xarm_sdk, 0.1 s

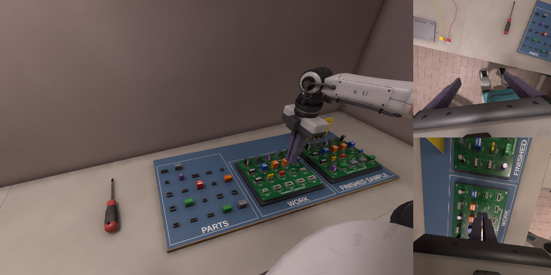R 319 -604 97, 0 0 -100, -91 41 0, 5. L 350 130 394, 0 0 -100, 0 -100 0, 128. Base. Head -42 34. Camera 135 -60 525, 61 -56 -57, -68 -74 0
right.set_servo_cartesian([318.6, -603.9, 97.4, 180.0, 0.2, -114.2])
right.set_gripper_position(32)
left.set_servo_cartesian([350.2, 129.9, 393.9, 179.9, 0.0, 0.0])
left.set_gripper_position(850)
base.move(0.0, 0.0, 0.0)
head.move(-42.5, 34.4)

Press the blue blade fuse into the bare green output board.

right.set_servo_cartesian([297.5, -638.8, 94.4, 180.2, 0.0, -114.3])
right.set_gripper_position(0)
left.set_servo_cartesian([350.2, 129.7, 394.0, 180.0, 0.0, 0.0])
base.move(-0.1, 0.0, 0.0)
head.move(-42.4, 34.4)
